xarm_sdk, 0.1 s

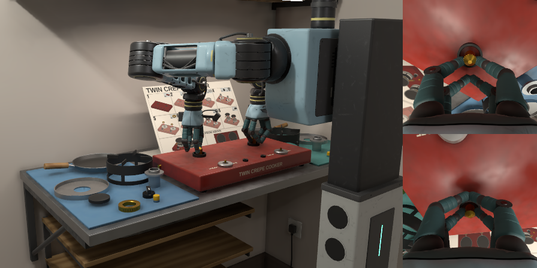R 421 -143 84, -1 0 -100, 15 99 0, 0, tips 19 -7 127, 19 4 125, -19 15 130, -19 -15 130. L 459 118 84, 0 1 -100, -66 75 0, 13, tips 19 14 130, 19 -14 130, -19 -4 127, -19 6 127. Base. Camera -664 938 464, 77 -59 -23, -60 -80 1
right.set_servo_cartesian([420.6, -143.2, 84.2, -179.8, -0.3, 171.1])
right.set_gripper_position(0)
right.move_thumb(18.6, -6.5, 126.8)
right.move_index(18.6, 4.1, 125.5)
right.move_middle(-18.6, 14.6, 130.4)
right.move_ring(-18.6, -14.8, 130.3)
left.set_servo_cartesian([458.5, 118.4, 84.0, 179.9, 0.4, -138.9])
left.set_gripper_position(96)
left.move_thumb(19.4, 14.4, 130.2)
left.move_index(18.6, -14.4, 130.2)
left.move_middle(-18.6, -4.4, 127.5)
left.move_ring(-18.6, 6.0, 127.2)
base.move(0.0, 0.0, 0.0)

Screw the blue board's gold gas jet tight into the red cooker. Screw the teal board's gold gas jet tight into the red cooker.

right.set_servo_cartesian([420.7, -143.7, 84.5, -179.9, -0.3, 171.1])
right.set_gripper_position(53)
right.move_thumb(18.6, -15.5, 129.8)
right.move_index(18.6, 15.1, 129.5)
right.move_middle(-18.6, 11.6, 129.4)
right.move_ring(-18.6, -11.9, 129.3)
left.set_servo_cartesian([457.0, 116.3, 84.2, 179.9, 0.3, -139.0])
left.set_gripper_position(0)
left.move_thumb(18.5, -4.1, 121.8)
left.move_index(22.6, 13.6, 114.2)
left.move_middle(-18.6, 13.6, 115.7)
left.move_ring(-18.6, -13.0, 116.1)
